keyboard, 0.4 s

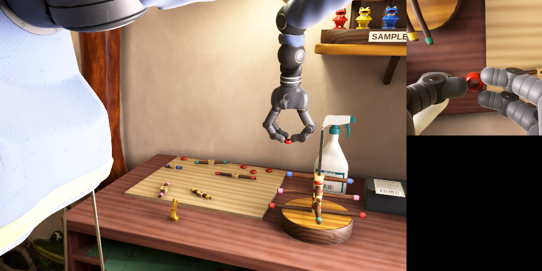R 261 321 1107, 5 99 15, -87 -3 50, 13, tips 0 -19 158, 15 16 160, -15 16 160. Base. Camera 524, 0 27 96, 100 0 0

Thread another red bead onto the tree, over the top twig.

> d19 r62 s66 k1 q8 j1 x3
